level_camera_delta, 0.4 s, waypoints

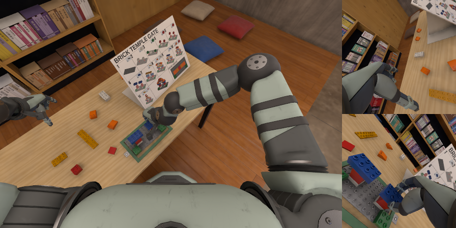R -91 620 288, 0 100 -1, -70 1 72, 26, tips 13 19 104, 21 57 105, 6 58 105, -8 37 47. L -444 485 266, 0 100 0, 19 0 -98, 59, tips 13 10 104, 13 -89 104, 5 -36 66, -8 -34 55. Base. Head 0 62. Camera 1423, 0 88 47, 100 0 0

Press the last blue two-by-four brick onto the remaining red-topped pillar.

R501503499500500499487t500499500i500500500m500500500r500500500 L503518497500508500487t500488495i500508499m500500497r500500500 B500500500
